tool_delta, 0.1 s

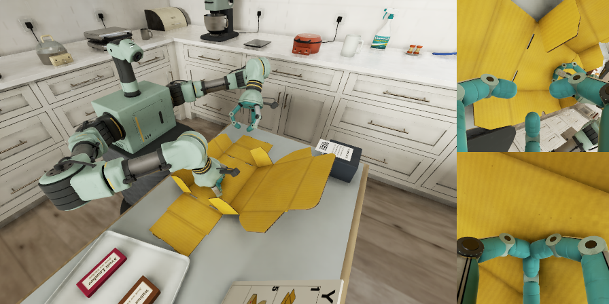R -40 541 468, 24 92 32, -63 40 -67, 0, tips 0 -10 132, 6 1 130, -6 1 130. L 62 439 649, -20 74 -65, 52 -48 -71, 40, tips 0 28 132, 24 -14 133, -24 -14 133. Base. Camera 555, 0 64 76, 100 1 0

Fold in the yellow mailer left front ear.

R499503513500496500500t500501500i501500501m500499500 L506476492504498477501t500501499i500500501m500500500 B500500500
